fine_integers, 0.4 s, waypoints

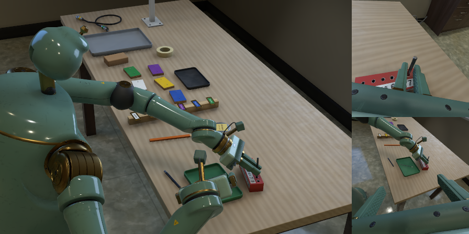R 394 -393 278, 53 69 -50, 85 -39 35, 110. L 713 -182 62, 60 -58 -55, -69 -73 1, 13. Camera -163 -1235 1107, 41 74 -53, 88 -48 1
39396,-39314,27834,-19771,-15640,-14162,11000,71309,-18189,6248,23151,-9076,12397,1315

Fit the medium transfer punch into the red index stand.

39375,-39283,27857,-19769,-15646,-14170,11000,71305,-18201,6248,23158,-9070,12403,0
